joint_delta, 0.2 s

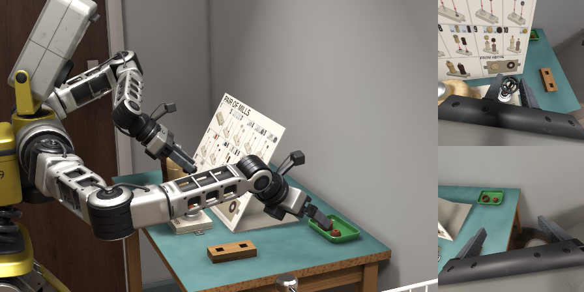R joints 79 79 -73 86 -77 50 -21, 557 -435 152, 69 29 -66, 39 -92 0, 110. L joints 110 11 -98 121 -124 79 99, 411 -65 169, 70 -24 -67, -32 -95 0, 36. Torso joints 317. Base. Camera -79 -1690 773, 32 90 -31, 94 -34 -2

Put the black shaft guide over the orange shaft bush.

R499500500500500499500500 L449483441507416492547490 B500500500
